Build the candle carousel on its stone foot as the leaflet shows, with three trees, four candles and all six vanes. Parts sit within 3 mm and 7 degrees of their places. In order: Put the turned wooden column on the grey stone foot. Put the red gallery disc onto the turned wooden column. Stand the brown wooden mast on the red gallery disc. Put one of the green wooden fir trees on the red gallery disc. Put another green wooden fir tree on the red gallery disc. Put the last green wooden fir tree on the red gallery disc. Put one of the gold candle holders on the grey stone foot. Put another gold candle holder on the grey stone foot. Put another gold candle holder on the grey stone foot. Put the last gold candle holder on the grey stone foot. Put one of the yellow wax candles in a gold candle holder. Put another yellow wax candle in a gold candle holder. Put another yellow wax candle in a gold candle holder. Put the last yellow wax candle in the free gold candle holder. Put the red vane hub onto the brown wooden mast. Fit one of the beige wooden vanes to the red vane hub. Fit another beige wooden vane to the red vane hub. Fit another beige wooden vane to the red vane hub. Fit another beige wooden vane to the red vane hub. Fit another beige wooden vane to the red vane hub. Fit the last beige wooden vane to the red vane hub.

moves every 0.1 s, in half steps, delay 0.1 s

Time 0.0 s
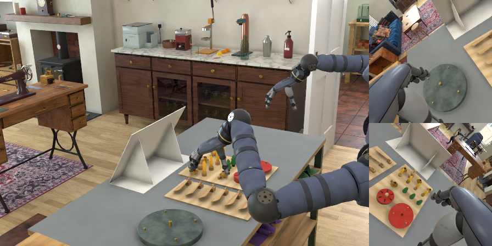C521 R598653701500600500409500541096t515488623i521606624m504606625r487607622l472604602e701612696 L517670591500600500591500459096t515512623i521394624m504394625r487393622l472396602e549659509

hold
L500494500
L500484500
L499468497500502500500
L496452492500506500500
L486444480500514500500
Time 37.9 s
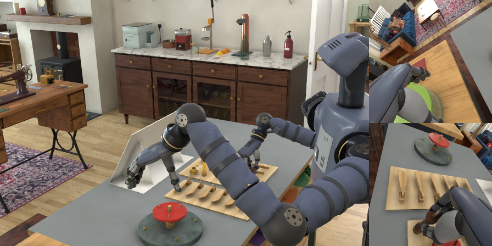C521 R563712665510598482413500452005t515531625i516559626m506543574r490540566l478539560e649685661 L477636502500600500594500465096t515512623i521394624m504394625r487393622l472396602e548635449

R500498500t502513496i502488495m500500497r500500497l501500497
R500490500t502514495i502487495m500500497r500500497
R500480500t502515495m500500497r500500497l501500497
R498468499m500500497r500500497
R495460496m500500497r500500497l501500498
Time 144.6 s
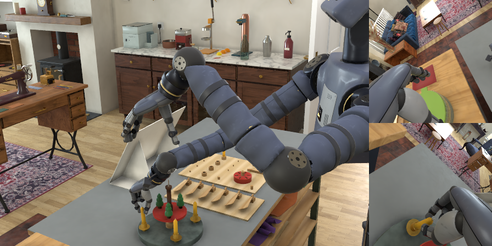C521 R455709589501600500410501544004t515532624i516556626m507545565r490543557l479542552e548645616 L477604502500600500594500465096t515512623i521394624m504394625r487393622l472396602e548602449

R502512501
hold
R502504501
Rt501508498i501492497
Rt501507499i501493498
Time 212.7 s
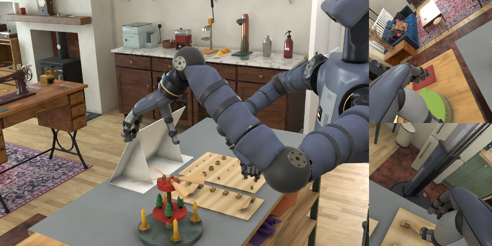C521 R559709639501600500583499444016t515525625i515569625m506543574r490540566l479539559e595627687 L477604502500600500594500465096t515512623i521394624m504394625r487393622l472396602e548602449

R506544502
R502528501
R502514501
hold
R501500498
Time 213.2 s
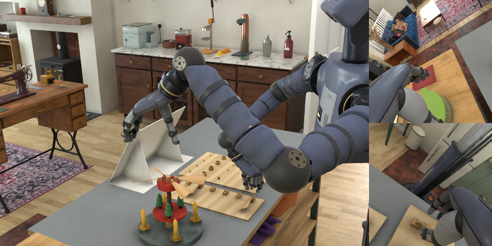C521 R561717640501600500585499448016t515525625i515569625m506543574r490540566l479539559e594631685 L477604502500600500594500465096t515512623i521394624m504394625r487393622l472396602e548602449

hold
Rt500502500i500499500
R498504499t500506500i500496500
R498512499501498503500
R500522500t500505500i500496500
R500528500t500505500i500496500
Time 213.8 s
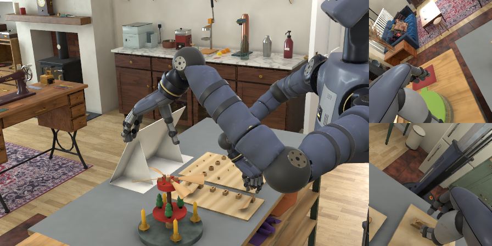C521 R561719639500600500586500448009t515530625i515566625m506543574r490540566l479539559e594632684 L477604502500600500594500465096t515512623i521394624m504394625r487393622l472396602e548602449

R500526500t500505500i500496500
R500518500t500505500i500495500
R500510500t500505500i500495500
Rt500505500i501495500
Rt500505500i501495500
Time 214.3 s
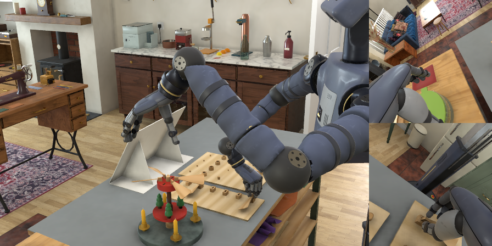C521 R560724639500600500586500448000t515537625i516560626m506543574r490540566l479539559e593635683 L477604502500600500594500465096t515512623i521394624m504394625r487393622l472396602e548602449

Rt500502500i501495500
Rt500503499i500498499
Rt500508497i500494497m500500498r500500499l500500499
Rt501511496i501492497m500500497r500500497l500500497
Rt500508497i501494498m500500497
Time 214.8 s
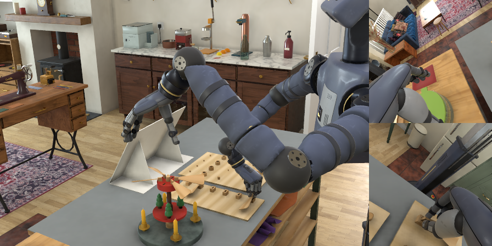C521 R560724639500600500586501448000t515540625i516556625m506543574r490540566l479540559e593635683 L477604502500600500594500465096t515512623i521394624m504394625r487393622l472396602e548602449

Rt500504499i501496499m500500497r500500497l500500498
R503492499m500500497r500500497l500500498
R503482499m500500497r500501498l500501498
R500468500
R496458499500502500500
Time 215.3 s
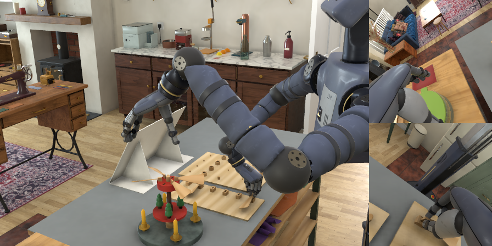C521 R561723639499600500586501448000t515540625i516556625m507544569r490540561l478540555e594634683 L477604502500600500594500465096t515512623i521394624m504394625r487393622l472396602e548602449

R484444492500510500500
R469432485501522498500
R459428479501538498500
R453434477501550498500t501506498
R453440477501558498500
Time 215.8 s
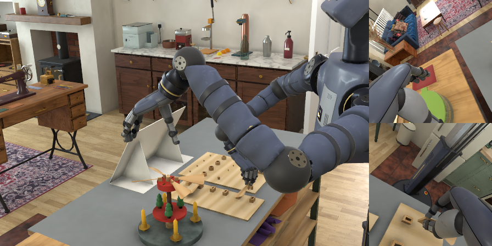C521 R554705636500600501573501432000t515540625i516556626m507544568r490541561l478541555e594627687 L477604502500600500594500465096t515512623i521394624m504394625r487393622l472396602e548602449

R454446479501562496500
R456450480499562497500i500494498r499501499
R457450478499560497500t501507498m500501499l500500499
R457450478499560497500i501493498m500501498r500501498
R453452477499560497500t501505498i501495498e505474510
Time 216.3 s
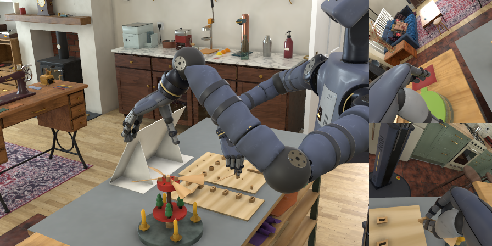C521 R542691630504600500526499403000t515540624i516556625m507544567r490541560l478541554e596622689 L477604502500600500594500465096t515512623i521394624m504394625r487393622l472396602e548602449

R453452478499560497500t501506498
R455452477499560497500t501505499i501496499
R455454477498562499500m500499501r500500501
R455454477498562499500l501500501
R453452478498560499500i500495498
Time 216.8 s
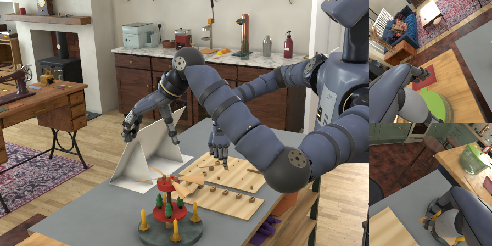C521 R529679624505600497471499404000t515540625i517557626m507544567r490542559l478541554e596616691 L477604502500600500594500465096t515512623i521394624m504394625r487393622l472396602e548602449

R453452478498560499500
R453454477496562499500
R454454475496562499500
R452456474496560499500
R452458474498562499500
